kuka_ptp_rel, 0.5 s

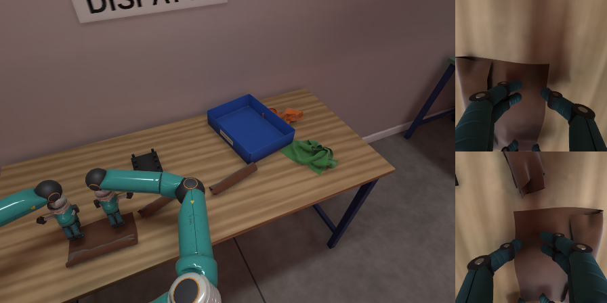R joints 102 43 -66 88 87 -96 -112, 530 -63 33, -1 0 -100, -100 1 1, 29, tips 0 -23 146, 12 23 147, -12 23 147. L joints 120 48 -93 89 -76 77 63, 536 80 35, -1 0 -100, 100 0 -1, 29, tips 0 24 146, 12 -22 146, -12 -23 146. Torso joints 412. Base. Camera -136 -221 977, 63 -28 -72, -39 -92 1

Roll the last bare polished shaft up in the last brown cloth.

R: PTP_REL {A1 -0.43, A2 -0.14, A3 -0.20, A4 -0.07, A5 -0.40, A6 0.39, A7 -0.08}
R: GRIP(29.2)
L: PTP_REL {A1 -0.45, A2 -0.18, A3 -0.17, A4 -0.09, A5 -0.36, A6 -0.43, A7 0.00}
L: GRIP(29.4)
